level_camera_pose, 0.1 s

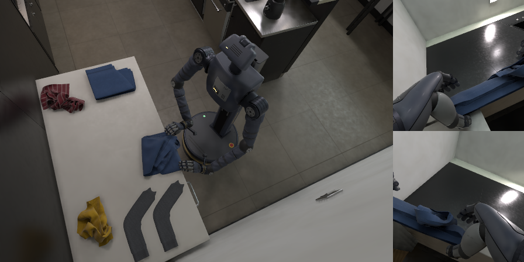R -24 1478 635, -73 9 -68, -9 -100 -4, 69, tips 15 6 125, 21 89 125, 4 90 125, -13 90 122, -27 91 108. L 64 1481 430, -100 8 -5, 8 100 4, 74, tips 15 -4 124, 21 -91 125, 4 -93 125, -13 -92 122, -27 -91 109. Base. Camera 2252, 10 90 42, 99 -11 0
R494870409427509432491400496069t500500500i500500500m500500500r500500500l500500500 L516870357400508495508600504074t500500500i500500500m500500500r500500500l500500500 B500500500

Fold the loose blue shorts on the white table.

R494869409427509432492400496055t501514499i500492500m500495499r500494500l500495501 L516870358400509495508600504060t501485500i500508500m500505500r500506500l499502501
